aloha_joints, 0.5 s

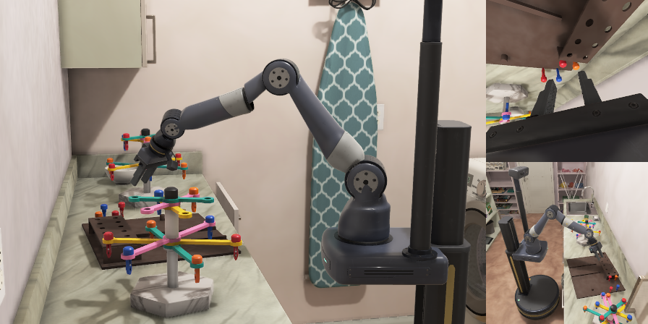R joints 9 46 63 -21 39 36, 713 -156 191, 50 -31 -81, 53 85 1, 38. Torso joints 594. Base. Camera 400 1821 633, 0 -98 -19, -100 0 0
[0.162, 0.796, 1.108, -0.359, 0.674, 0.624, 0.34, 0.594, 0.000, 0.000, 0.000]

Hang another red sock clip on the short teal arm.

[0.359, 1.040, 0.791, -0.014, 0.639, 0.036, 0.34, 0.594, 0.000, 0.000, 0.000]
